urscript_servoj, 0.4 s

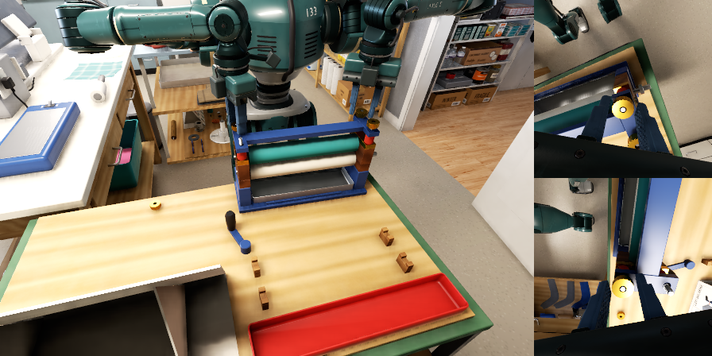R joints 110 53 -94 121 -74 94 -39, 372 -194 218, 0 0 -100, 96 28 0, 34. L joints 112 35 -98 112 109 -88 40, 388 105 220, 0 0 -100, 59 81 0, 33. Torso joints 406. Base. Camera 934 -265 548, -73 18 -66, 25 97 -1
servoj([1.9230, 0.9206, -1.6489, 2.1034, -1.2841, 1.6402, -0.6741]) # right
rq_move(177) # right
servoj([1.9627, 0.6110, -1.7021, 1.9617, 1.9034, -1.5430, 0.6911]) # left
rq_move(177) # left
set_torso([0.406])
set_base([0.000, 0.000, 0.0000])

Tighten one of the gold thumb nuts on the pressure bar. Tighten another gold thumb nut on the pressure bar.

servoj([1.8624, 0.9264, -1.5798, 2.1069, -1.3063, 1.6726, -1.6180]) # right
servoj([2.0444, 0.6015, -1.7960, 1.9623, 1.9497, -1.4786, 1.6105]) # left
set_base([0.000, 0.000, 0.0001])
